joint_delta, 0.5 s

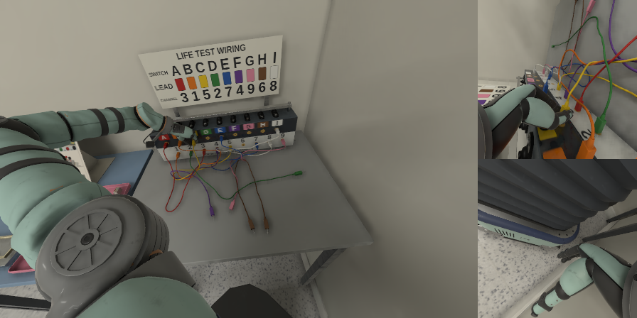R joints -16 13 -16 53 35 -22 -63, 57 -299 383, -21 -43 -88, 50 72 -47, 81, tips 13 -10 103, 18 89 104, 3 90 105. L joints 101 125 -118 97 -45 43 65, 395 587 959, 38 30 -88, -61 80 1, 0, tips 26 -33 103, 13 -53 106, 5 -37 52. Torso joints 218. Base. Head 41 37. Camera 138 59 1346, 51 52 -69, 65 -76 -10

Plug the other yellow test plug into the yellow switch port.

R503500498493503504498500t500500500i500500500m500500500 L485513516544433452666512t490511501i500496499m500501505 T501
